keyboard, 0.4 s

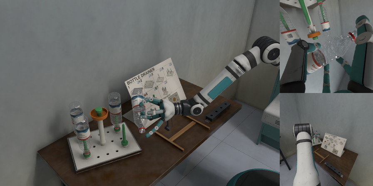R -3 733 962, -99 0 -14, 5 -93 -38, 61, tips 0 -38 147, 105 -34 135, 23 31 147, -21 31 147, -105 -34 135. Base. Camera 997, -1 54 84, 100 2 0

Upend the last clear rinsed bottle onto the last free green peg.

> a36 r15 w13 i34 q2 j5 x15
